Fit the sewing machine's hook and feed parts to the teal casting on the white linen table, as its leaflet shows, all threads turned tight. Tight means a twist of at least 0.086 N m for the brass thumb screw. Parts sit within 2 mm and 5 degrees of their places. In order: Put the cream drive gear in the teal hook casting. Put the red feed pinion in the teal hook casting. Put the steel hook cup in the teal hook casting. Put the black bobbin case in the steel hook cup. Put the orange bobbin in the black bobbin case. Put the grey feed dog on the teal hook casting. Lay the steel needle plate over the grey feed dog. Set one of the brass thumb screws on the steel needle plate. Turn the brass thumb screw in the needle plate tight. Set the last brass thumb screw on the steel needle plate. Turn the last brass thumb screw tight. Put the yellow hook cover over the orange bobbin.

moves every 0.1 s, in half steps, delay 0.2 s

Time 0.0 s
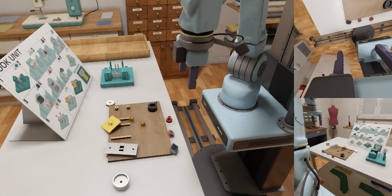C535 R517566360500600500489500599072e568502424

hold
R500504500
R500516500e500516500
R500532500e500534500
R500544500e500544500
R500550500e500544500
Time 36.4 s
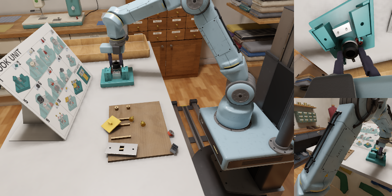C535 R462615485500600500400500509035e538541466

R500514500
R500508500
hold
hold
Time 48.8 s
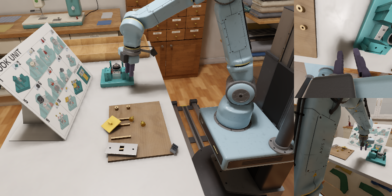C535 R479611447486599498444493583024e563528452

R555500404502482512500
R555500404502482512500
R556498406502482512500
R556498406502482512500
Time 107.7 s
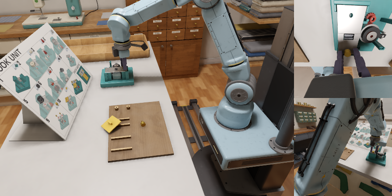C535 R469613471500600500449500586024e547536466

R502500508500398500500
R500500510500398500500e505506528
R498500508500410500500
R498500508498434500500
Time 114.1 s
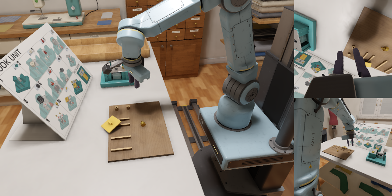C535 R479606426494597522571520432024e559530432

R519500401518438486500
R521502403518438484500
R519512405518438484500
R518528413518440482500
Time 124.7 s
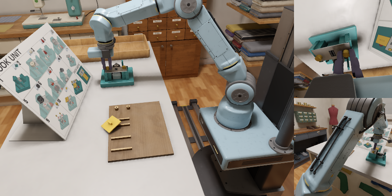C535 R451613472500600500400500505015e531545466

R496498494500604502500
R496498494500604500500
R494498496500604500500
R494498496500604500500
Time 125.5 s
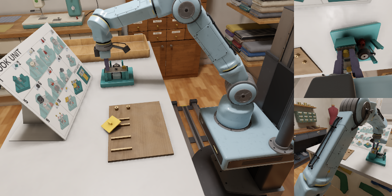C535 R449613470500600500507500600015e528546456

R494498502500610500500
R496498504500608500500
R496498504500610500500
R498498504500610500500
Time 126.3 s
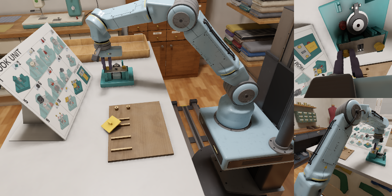C535 R448613473500600500599500484015e524549446

R504498504498608502500
R504498502498610502500
R506498502500610500500
R506496500500608500500
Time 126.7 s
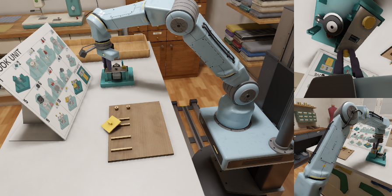C535 R448613474500600500554500416015e523550441

R506496498500606500500
R504496498500586500500
R502496498500560502510
R502496500500532502509
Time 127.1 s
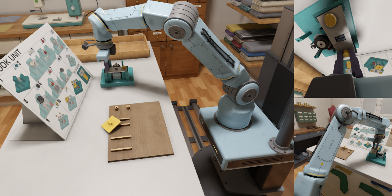C535 R450613474501600500477500403015e521553434

R502496504500512500500
R502500504
R502502504
hold
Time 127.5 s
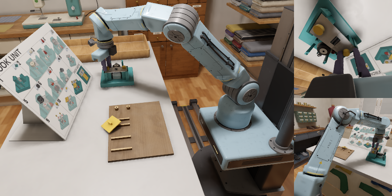C535 R450612474500600500456500410024e521553433

hold
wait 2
R500500502500482500500
R498502504500458500500
R494502504500430500500
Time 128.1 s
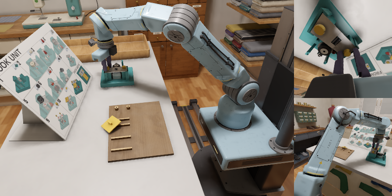C535 R450613474500600500458500409024e521553434

R490500500500406500500
R490498498500396500500
R490500496500392500500
R490500496500392500500
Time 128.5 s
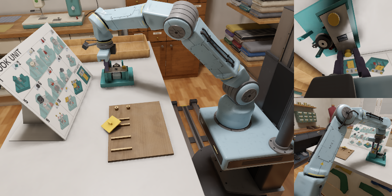C535 R449613475500600500516500401024e522551440

R492498494500392500500
R494500492500390500500
R496500490500392500500
R498500490500390500500
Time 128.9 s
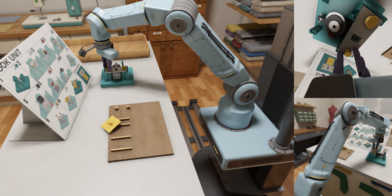C535 R447613474500600500583500445024e524549446

R500500490500390500500
R502500490500390498500
R504500490502392498500
R506500492500392500500
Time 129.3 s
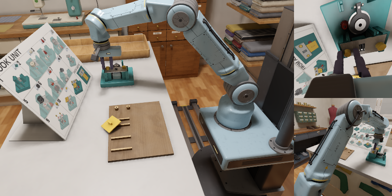C535 R447613472500600500597500526024e525548451

R508500492500392500500
R510500494500392500500
R510500496500390500500
R510500500500390500500
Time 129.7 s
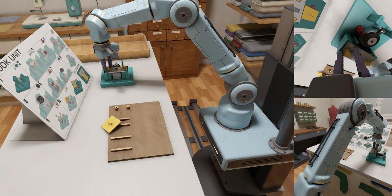C535 R448613470500600500546500589024e528546455

R510500500500390500500
R510498504500392500500
R510500506500396500500
R508502506500398500500
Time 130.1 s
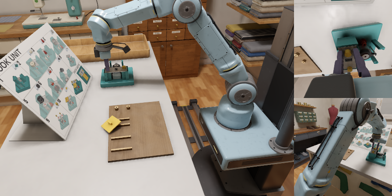C535 R450613469500600500464500593024e530545460

R506500508500398500500
R502500510500398498500
R498500508500400498500
R496500506500418500500
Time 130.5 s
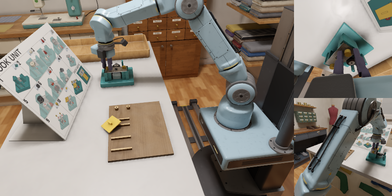C535 R452612471500600500408500540024e532545465

R498498506500440500487
R500500504500466500500
hold
hold
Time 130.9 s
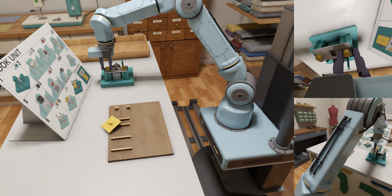C535 R451612472500600500401500486017e532546468

hold
R502500500498502500494
R502500500498502500504
hold
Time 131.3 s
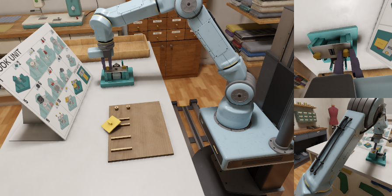C535 R451612473500600500401500483015e532546468

hold
hold
hold
R502500498500520498500
R502500496500542500500
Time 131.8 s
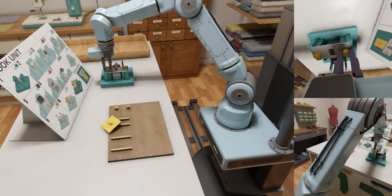C535 R451612473500600500401500483015e532546469

R500500496500570500500
R500500494500594500500
R498500494500602500500
R498500494500606500500
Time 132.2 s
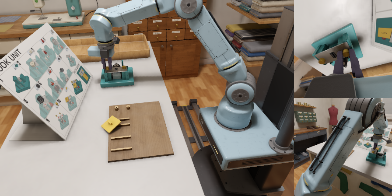C535 R451612472500600500405500533015e531545465

R496500494500606500500
R494500496500604500500
R494500498500604500500
R494500498500604500500
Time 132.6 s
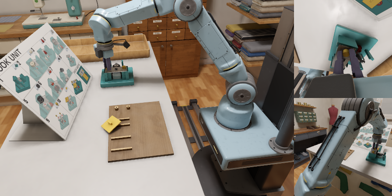C535 R450613470500600500458500591015e530545460

R494500500500604500500
R494500502500608500500
R494500504500608500500
R494500504500608500500
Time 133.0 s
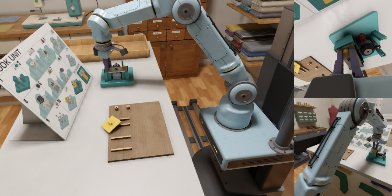C535 R449613470500600500537500593015e528546455

R496500506500608500500
R496500506500608500500
R498500508500610500500
R500500508500610500500
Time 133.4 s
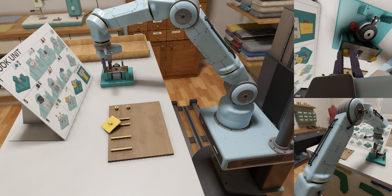C535 R448613471500600500594500535015e526548450

R502500508500608500500e494504486
R502500508500608500500
R504500508500610500500
R506500506500608500500
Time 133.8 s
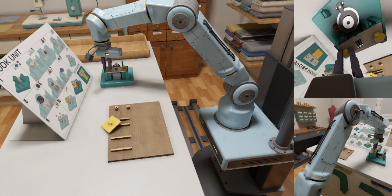C535 R448613473500600500589500454015e524549446

R506500506500608500500
R508502504500610500500
R508502502500608500500
R508502502500606500500
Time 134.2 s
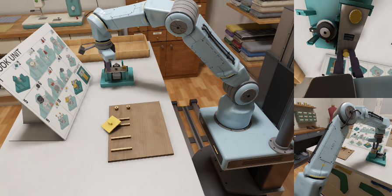C535 R449613474500600500525500403015e523550440

R506500500500586500500
R506500500500560500510
R504500502500532500509
R504502504500510500500
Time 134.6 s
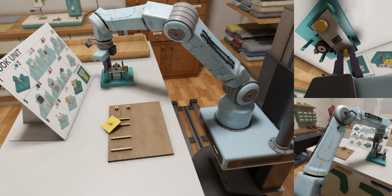C535 R450613474500600500461500408017e521553434

R502502506
R502500502500500500500
R500500500
hold
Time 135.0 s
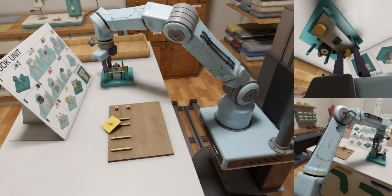C535 R451613475500600500456500410024e521553434

hold
hold
R498500500500482500500
R496500500500460500500
R494500500500432500500
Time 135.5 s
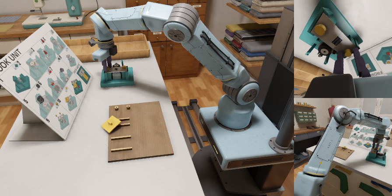C535 R450613475500600500462500408024e521552434

R490500500500406500500
R490498500500394500500
R490500498500392500500
R490500494500392500500
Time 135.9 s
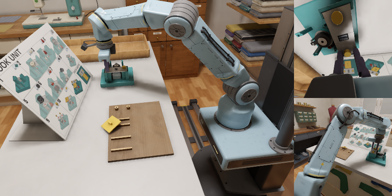C535 R449613475500600500526500403024e522551440

R492500494500390500500
R494500492500390500500
R496500490500392500500
R498500490500392500500
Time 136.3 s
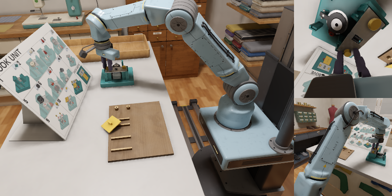C535 R447613473500600500589500455024e523549446

R500500490500390500500
R502500490500392500500
R504500490500392500500
R506500492500390500500
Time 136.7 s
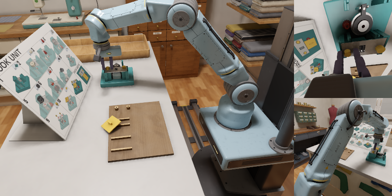C535 R447613471500600500594500535024e525548451

R508500492500390500500
R510500494502392500500
R510500496502392500500
R510500498500392498500
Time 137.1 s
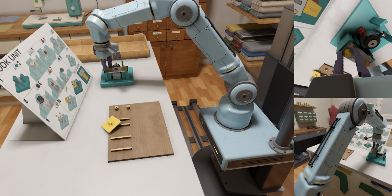C535 R448613469500600500536500593024e528546455

R510498502500392498500
R510500504500394500500
R510500504500396500500
R508500506500396500500
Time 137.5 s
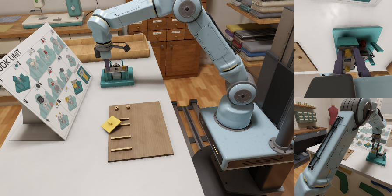C535 R451613470500600500456500590024e530545460

R506500508498396500500
R502500510498396500500
R498500510500398500500
R498500508500418500500
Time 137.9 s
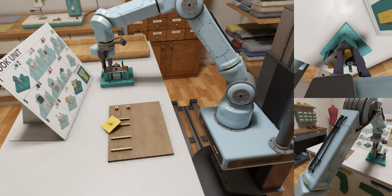C535 R452613471500600500405500531024e532545466

R498500504500442500487
R498500502500468500500
hold
hold
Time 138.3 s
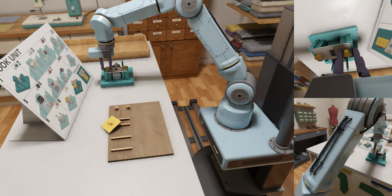C535 R451613472500600500401500484016e532546469

hold
R502500500500500500495
hold
R502500500500502500504
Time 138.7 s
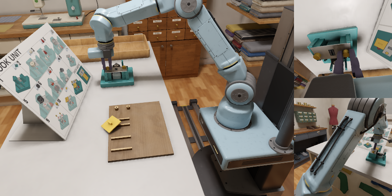C535 R451613472500600500401500483015e532546469

hold
hold
R502500500500518500500
R500500498500542500500
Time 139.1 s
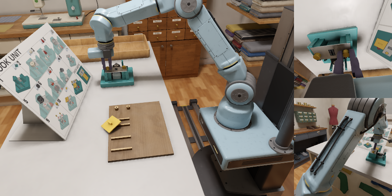C535 R451613472500600500401500484015e532546469

R500500496500570500500
R500500494500594500500
R498500494500602500500
R498500494500604500500
